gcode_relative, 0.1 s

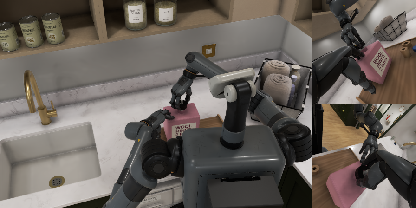R 581 89 1122, -1 0 -100, -60 80 1, 43, tips 17 16 124, 26 74 125, 6 76 125, -14 43 57. L 495 178 1060, 40 -31 -86, -69 52 -50, 96, tips 17 13 122, 29 -106 123, 6 -108 124, -18 -107 121. Camera -619 228 2108, 78 -1 -63, -4 -100 -3

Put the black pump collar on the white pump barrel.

T1 G91 G1 X0.1 Y-0.3 Z-4.6 A0.0 B0.0 C0.0 S27.9
T2 G91 G1 X-0.1 Y0.3 Z-1.4 A0.2 B0.0 C0.0 S96.0
